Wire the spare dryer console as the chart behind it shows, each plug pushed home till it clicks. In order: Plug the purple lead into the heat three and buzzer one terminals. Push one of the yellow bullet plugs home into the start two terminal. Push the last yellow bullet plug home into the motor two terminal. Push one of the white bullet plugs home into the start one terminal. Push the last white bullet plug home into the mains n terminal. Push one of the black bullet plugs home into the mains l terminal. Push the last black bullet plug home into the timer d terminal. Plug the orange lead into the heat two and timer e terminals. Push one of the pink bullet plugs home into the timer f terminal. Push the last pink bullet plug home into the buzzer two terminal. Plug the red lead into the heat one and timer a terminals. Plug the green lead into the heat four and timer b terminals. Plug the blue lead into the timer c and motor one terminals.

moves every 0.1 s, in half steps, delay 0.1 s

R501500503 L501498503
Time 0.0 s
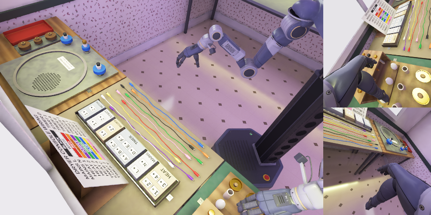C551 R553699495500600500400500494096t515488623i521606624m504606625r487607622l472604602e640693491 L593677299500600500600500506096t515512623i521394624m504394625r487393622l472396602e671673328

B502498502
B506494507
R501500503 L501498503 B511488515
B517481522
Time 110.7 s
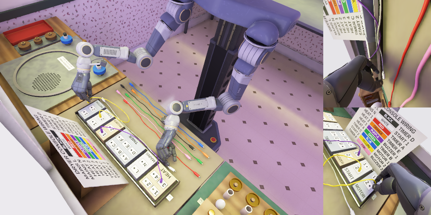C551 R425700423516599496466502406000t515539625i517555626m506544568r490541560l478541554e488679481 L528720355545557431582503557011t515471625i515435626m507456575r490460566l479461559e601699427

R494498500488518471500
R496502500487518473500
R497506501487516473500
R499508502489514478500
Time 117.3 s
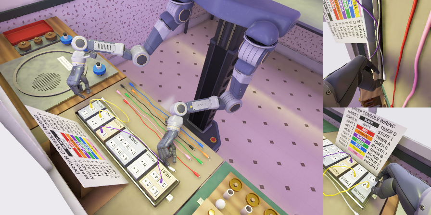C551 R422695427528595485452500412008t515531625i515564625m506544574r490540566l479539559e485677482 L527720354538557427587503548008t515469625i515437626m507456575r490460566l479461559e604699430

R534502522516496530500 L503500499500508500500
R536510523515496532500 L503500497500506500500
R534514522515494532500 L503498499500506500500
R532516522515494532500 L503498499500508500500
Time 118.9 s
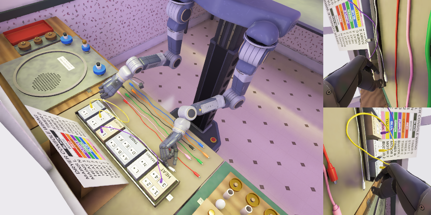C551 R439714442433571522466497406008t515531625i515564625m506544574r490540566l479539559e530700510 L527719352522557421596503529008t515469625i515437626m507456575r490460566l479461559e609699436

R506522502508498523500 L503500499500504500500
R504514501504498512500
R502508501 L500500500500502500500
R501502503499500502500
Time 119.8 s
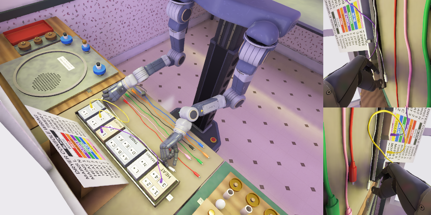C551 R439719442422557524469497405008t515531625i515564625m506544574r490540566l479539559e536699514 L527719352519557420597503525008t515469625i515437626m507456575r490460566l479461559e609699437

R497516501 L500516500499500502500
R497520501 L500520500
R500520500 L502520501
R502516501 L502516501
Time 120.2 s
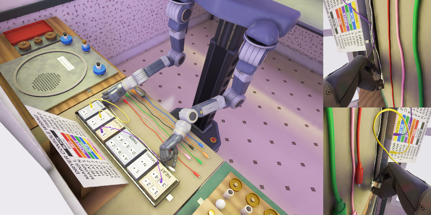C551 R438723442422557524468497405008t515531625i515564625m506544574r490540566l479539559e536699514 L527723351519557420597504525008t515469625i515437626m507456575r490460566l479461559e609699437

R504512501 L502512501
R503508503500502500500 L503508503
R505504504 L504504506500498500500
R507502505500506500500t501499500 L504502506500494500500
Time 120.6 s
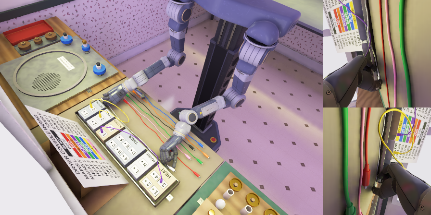C551 R439725443422557525468496405007t514532624i515564625m506544574r490540566l479539559e536699514 L527725352519557420597504526007t513469624i515437626m507456575r490460566l479461559e610699438

R509502506500510500500 L505502509500490500500t502501500i500500499
R510502506500512500500t502498500 L506502511500488500500t503501500
R512500507500512500500t503498500 L508502512500488500500
R509500506i500499500 L507500509
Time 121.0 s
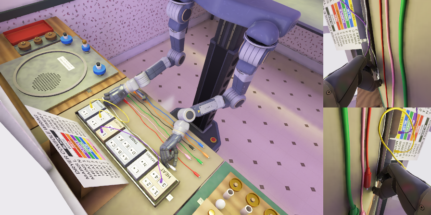C551 R441726444424557530461496408007t513531624i515564626m506544574r490540566l479539559e536699515 L529726353525557422594504533007t513469624i515437625m507456575r490460566l479461559e610699437

R505500504500504500500t503498501 L506500507503496499500t504502500
L503500503
Rt503498501
Rt504497501 L500500500t504503501
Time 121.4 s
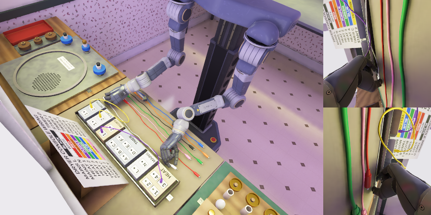C551 R441725444424557532458496409007t514531624i515563626m506544574r490540566l479539559e536699515 L529725354527557423594503535007t514469624i515437625m507456575r490460566l479461559e609699437

R499500502
hold
R501500503t504497501 Lt504502501
hold
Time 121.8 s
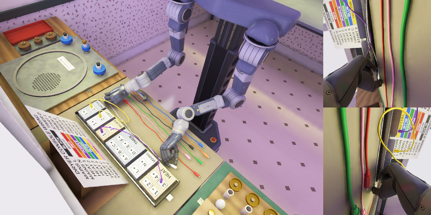C551 R441725444424557532459497409007t514531624i515563626m506544574r490540566l479539559e535699515 L529725354527557423594503535008t514469624i515437625m507456575r490460566l479461559e609699437

hold
R502502501501506498500t504498500 L501500503499492502500t505502501
R502500501501512498500 L500500506499482502500
R503500499498516499500 L497502507500474500500
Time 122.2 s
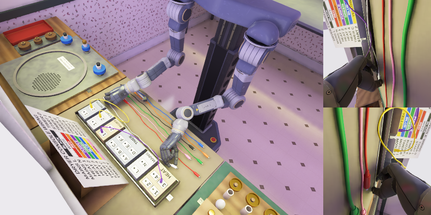C551 R442725445426557535456497410008t514530624i515563626m506544574r490540566l479539559e535699514 L529725355530557424592504539008t515470624i515437625m507456575r490460566l479461559e609699436

R503500497498522499500 L497502507500468500500
R503500497500524500500 L496502509500466500500
R503500497500524500500t504499501 L496502509502466501500
R503500497500524500500 L496500509502466501500
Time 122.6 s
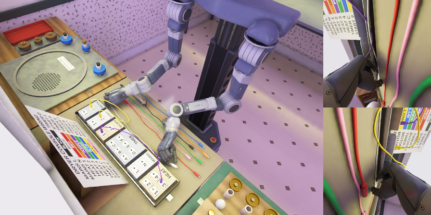C551 R442725444432557546442497419009t515529624i515563626m506544574r490540566l479539559e531699510 L529725356547557433580504560009t514470625i515437625m507456575r490460566l479461559e602699429

R503500497500522500500t503503500i501495500 L497500507500468500500t503496500i500503500
R503500497500516500500t501506500 L496500505500476500500t501494500
R503500499500510500500t500506500i500494500 L497500503500484500500i500504501
R501500498t501506500i501494500 L499502502t501493499i501504500
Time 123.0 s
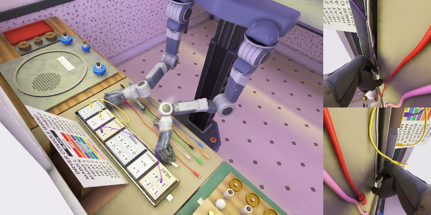C551 R443725444440557556431497428004t514532625i516559626m506544574r490540566l479539559e526699505 L529725358560557444566503575004t514467625i516439625m507456575r490460566l479461559e593697422

R500502500500502500500t501506500i501494500 Lt501494499i501505500
R502504501t501506500i501494500 L502504501501498503500t501494500i501507500
Rt501506500i501494499
Rt501505498i501493498 Lt501496500i501508499
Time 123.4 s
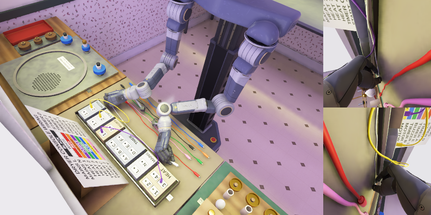C551 R443725444440557557430497429000t514538625i516556627m506544574r490540566l479539559e525699504 L529725358561558445564504576000t514461625i516442627m507456575r490460566l479461559e591697421

Rt501510497i502488496m500500498r500500498l500500499 Lt501496499i501509498m500500499
Rt502514495i503483494m500500497r500500497l500500497 L502506501t502491497i502514496m500500498r500500499l500500499
Lt502486495i503517494m500500497r500500497l500500497
Rm500500497r500500497 L504504501i503517494m500500497l501500497
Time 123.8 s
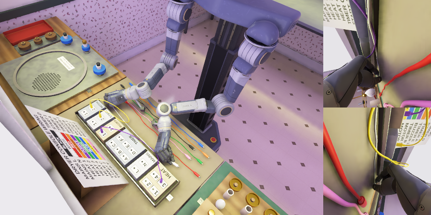C551 R443725444440557557430497429000t514540625i516555626m506544572r490540564l479539558e525699504 L528725358561557445564504577000t514460625i516444627m507456573r490460565l479461559e591697421

R501502503m500500497r500500497l501501498 L504502501i503517494m500500497r500500497
R502496501m500500497l501501498 L503498503m500500497r500500497l501499498
R504490501m500500497r500500497l501501498 L501492503m500500497l500500498
R505480498t502512496i502486495m500500497r500500497l500500498 L499480504t502489496i503515495m500500497r500500497l500500498
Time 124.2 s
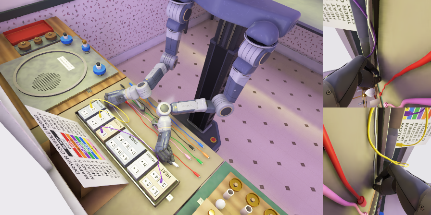C551 R443725444441557557430497429000t514539625i516554626m506544569r490540561l479540555e525699504 L529725358561558446564504577000t514460624i516445627m507456570r491460561l479460555e591697421

R505476498t501508498i501490497m500500497l500500498 L497474503t502493498i502511497m500500497r500500497l500500498
R503482499t501507498i501491497r500501498 L497482501t501494498i501510497m500500497r499499498
Ll500499499
Rr499502500 Lr499498500
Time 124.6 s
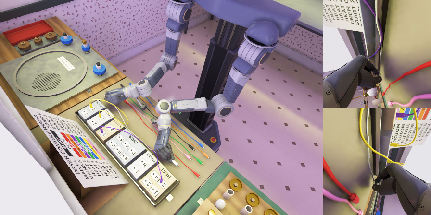C551 R443721443441557557430497429000t514538625i516553626m506544566r490541558l479540553e525699504 L528721358561558446564504576000t514461625i516446626m507456566r490460559l479460553e590697421

Rt502510497m500500501l500500501 Lm500500501l500500501
Rt502512497i501492497
R505498504 L501496503502500501500
R512496509 L502490501504500506500
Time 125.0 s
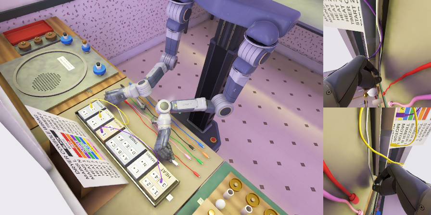C551 R443721443441557557430497429000t513536626i517550625m506544566r490542559l478540554e525699504 L528721358561558446564503576000t514461625i516446626m507456566r490458559l478460554e590696421

R522494515 L501482498508500512500
R537490526r500500501 L499474497515498517500
R547488534 L498466499517498517500
R550488535 L498462499518498520500
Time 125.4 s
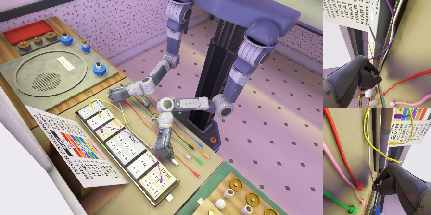C551 R449720448440557556430497429000t513536626i517550625m506544566r490542559l478540554e528699508 L527717358555568452563503577000t514461625i516446626m507456567r490458559l478460554e591697421

R552486536 L497462497517498522500m500500501r500500501
R550482535 L497460497518498520500
R548474530495502496500 L497462497518496520500
R541460521490502487500t502515496i501492497r500500499 L495462496516496519500
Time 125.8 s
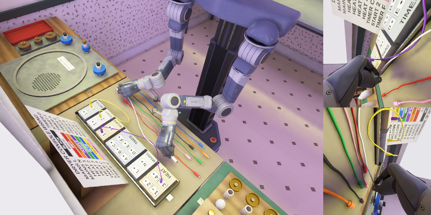C551 R461716455441558556430497429000t513536626i517549625m506544566r490542560l478540554e535699517 L526709358544582463562502579000t514461625i516446626m507456567r490458560l478460554e589696419

R527448507484502481500t502513497i501494498 L493464495516498519500
R510442491480502475500 L491464494517498522500
R496440479477502471500t503510497i501496498 L489466496517498522500
R486444471476502473500t503512497i501494498m500500499l500500499 L489466496515496521500
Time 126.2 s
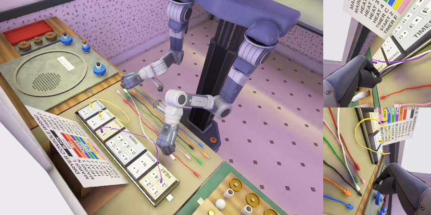C551 R466705455452574548429499430000t512539625i517547624m506544566r490542559l478540554e535699516 L523702357531592475560502580000t514461625i516446626m507456567r490458560l478460554e586694416

R479450466476502473500t503513496i501493497m500501499r500501499l500501499 L487468495515496521500
R474458462477502471500t503505499i499504501m500500501r500500501l501500500 L483470493517498522500
R470464458475504471500m500500504r500499503l501499503 L481472493517498522500
R467472454474504472500t504513496i501492497m500499503 L481476493515498521500
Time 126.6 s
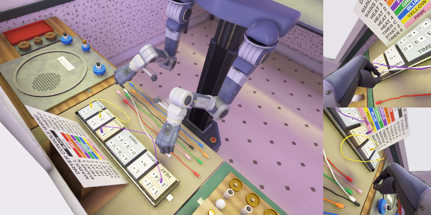C551 R461696446470590533427502431000t512540625i517550625m506544566r490542559l479541553e523699502 L519695356515598488558501582000t514461625i516446626m507456567r490458560l478460554e582692413

R465476454474504472500t504508498i501495499m500500499r500500499l500500499 L480476492515496521500
R465482454474504472500t503507498m500500498r500501498l500501499 L477478493515496521500
R464486455474504474500t503506498m500500499r500500499 L475482492515498521500
R462488455474504474500t503505498i501497499m500500502r500500501l501500501 L474486490514498523500
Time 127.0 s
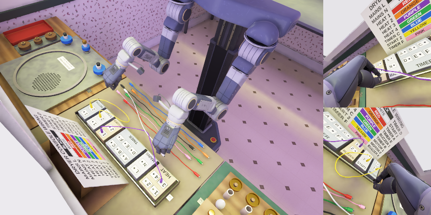C551 R454691435492598515426504433000t512541625i517551625m506544567r490542559l478540554e511694489 L513691354499600500556500583000t514461625i516446626m507456567r490458560l478460554e578690409

R463488453474504474500r500499502l501499502 L474486490514496523500
R463490453474504474500 L473488491515496521500
R462490455474504474500i500496499l500500501 L473490491514496523500
R462490455474506474500l500501500 L473494491514498523500
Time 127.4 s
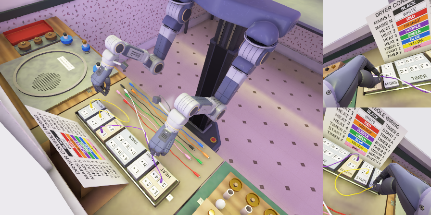C551 R446689423513599496425507434000t513541624i518551625m506544569r490541561l479539556e503688482 L506688352482598512554500584000t514461625i516446626m507456567r490458560l478460554e576688407

R463492453474506474500m500500499r500500499l500501499 L473500491514498523500
R463492453474506474500i501497499 L473508491514496523500
R464494455473506476500 L479518494514496523500
R464498455475506477500 L486526497513496520500
